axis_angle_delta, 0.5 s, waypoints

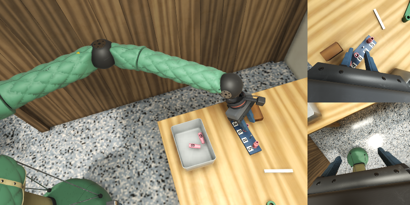R 619 -168 294, 0 0 -100, 0 -100 0, 110. L 1080 156 81, 34 -36 -87, -73 -68 0, 35. Camera 817 -199 956, -9 52 -85, 98 -11 -17

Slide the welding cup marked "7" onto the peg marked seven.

right position: 0.0 0.0 0.0; rotation: -0.22 -0.50 0.84 0.1
left position: -0.1 0.6 0.0; rotation: 0.31 0.92 0.25 0.1
